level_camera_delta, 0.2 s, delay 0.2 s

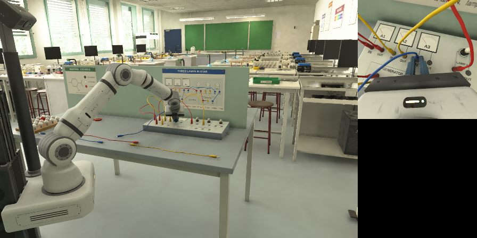R -31 462 1522, 4 75 66, 100 -1 -4, 11. Base. Camera 525, -1 29 96, 100 3 0

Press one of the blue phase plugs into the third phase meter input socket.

R499501500499500500515 B500500500
